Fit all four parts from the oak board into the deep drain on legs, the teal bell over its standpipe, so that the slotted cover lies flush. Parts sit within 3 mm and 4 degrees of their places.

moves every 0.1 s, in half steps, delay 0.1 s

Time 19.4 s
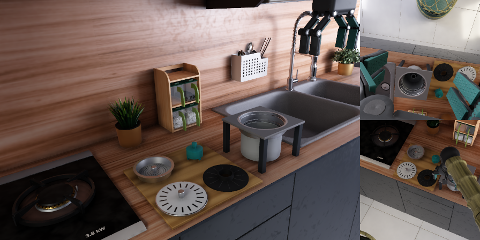C523 R586529422500600500409500459112e699446387

hold
B500500505
B500500517
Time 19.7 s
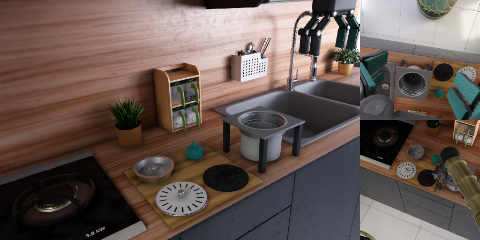C523 R585529422500600500409500458112e698446387

B500500533
R495500499 B500500549
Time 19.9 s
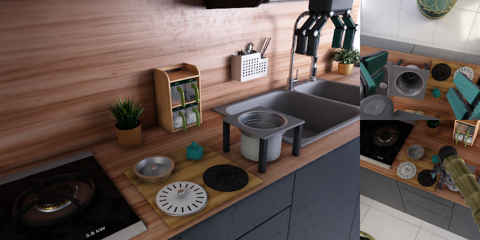C523 R579529419500600500411500455112e693446390

B500500560
R495500499 B500500567
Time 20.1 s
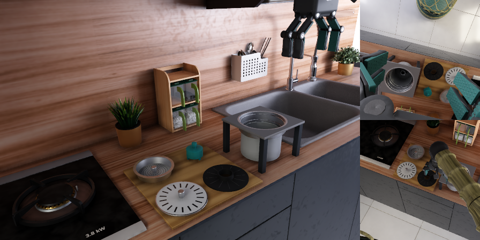C523 R563529412500600500417500445112e682446394

B500500570
R499500498 B500500568
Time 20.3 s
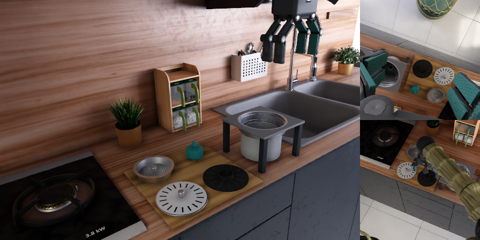C523 R548529402500600500423500436112e669446398

B500500561
B500500549
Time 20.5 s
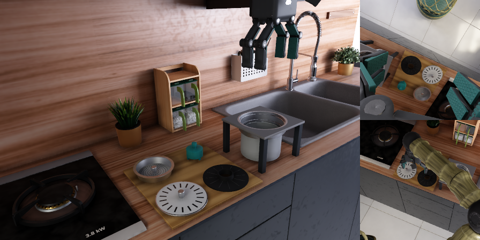C523 R537529394500600500429500430112e657446400

B500500535
R503498501 B500500519
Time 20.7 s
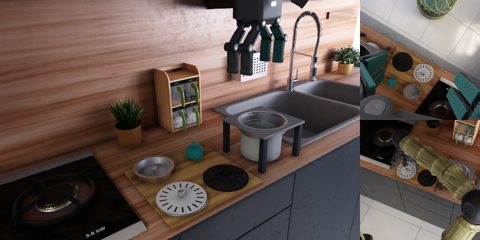C523 R533529390500600500431500427112e650446400

R504498502
hold
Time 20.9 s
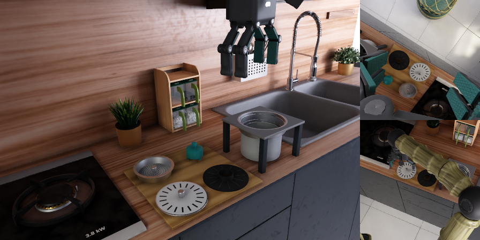C523 R532529389500600500432500426112e649446400

R503500501
hold
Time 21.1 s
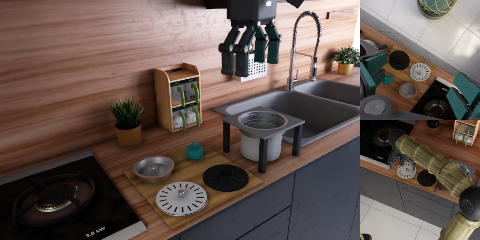C523 R532529389500600500432500426112e649446401

hold
hold
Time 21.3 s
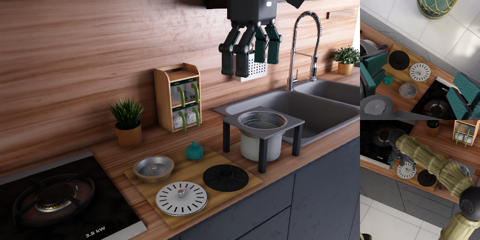C523 R532529389500600500432500426112e649446401

R500502500500500500460
R497518506500500500460
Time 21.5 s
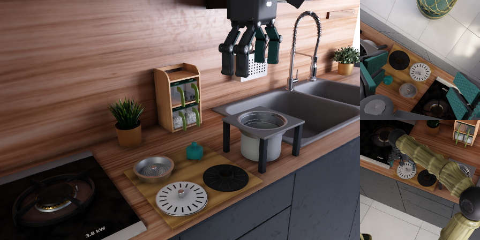C523 R532530389500600500432500426104e649446401

R495540515500500500460
R491568524500500500460
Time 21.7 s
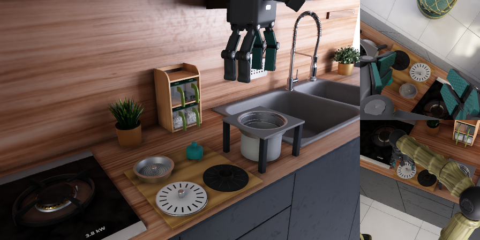C523 R531533390500600500432500426072e648447402

R490588531500500500470e473528529
R488598532e469534534
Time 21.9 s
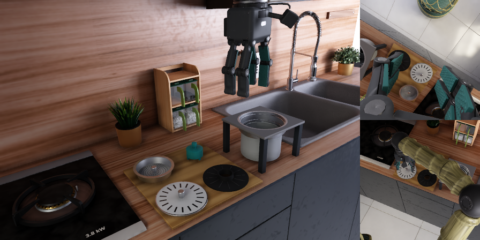C523 R530543394500600500432500426072e645450404

R487598537e466534533
R485596543e465534532
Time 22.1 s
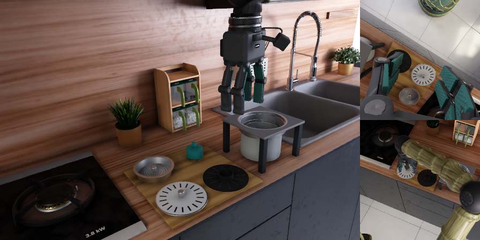C523 R529553398500600500432500426069e641454408

R484590548e465538532
R479574563e468540532
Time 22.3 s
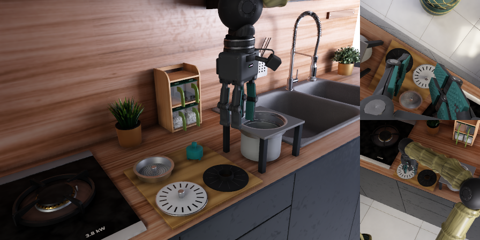C523 R527565404501600499432500426042e637458412

R472556580e471542533
R468542590e473544534
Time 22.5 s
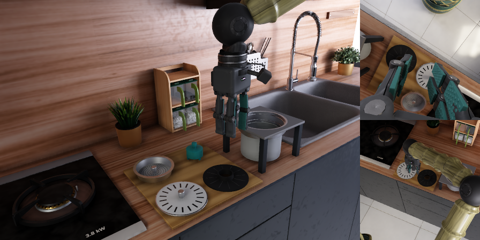C523 R523571414500600499432500426042e634462415

R469534594e473546534
R468530597e474544531
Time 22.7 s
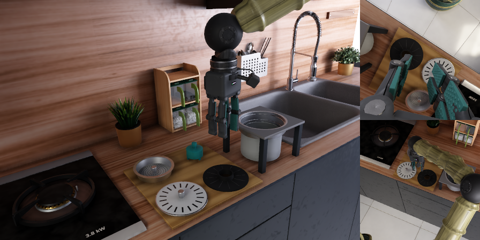C523 R520574424500600499432500426042e631468419

R468528597e470546529
R465528596e469548527
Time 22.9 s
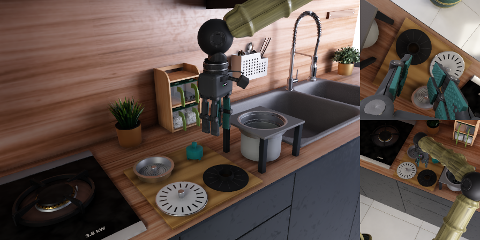C523 R516578434500600499432500426042e628473422

R465528596e467550523
R467530595e465552523
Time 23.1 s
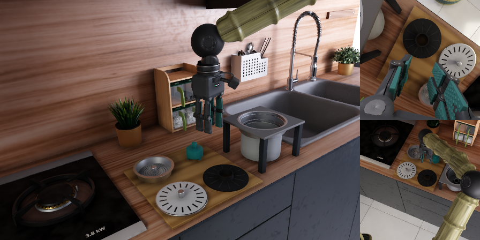C523 R513581445500600499432500426042e624478425

R468532592e464554521
R471538581e464552518
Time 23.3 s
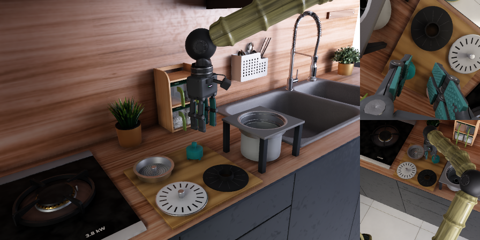C523 R509585454500600499432500426042e620484428

R476544567e468550516
R483538547e475538512
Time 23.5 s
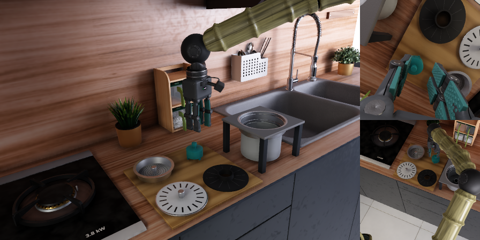C523 R508589460500600499432500426042e617490430

R489528525e483524507
R495514507
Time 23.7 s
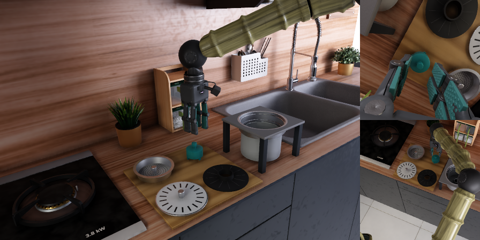C523 R506592463500600499432500426042e615493430

hold
hold
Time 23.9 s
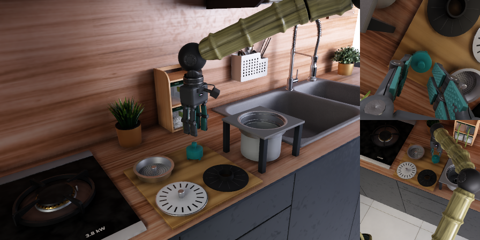C523 R506593463500600500432500426042e615494431

hold
hold
hold
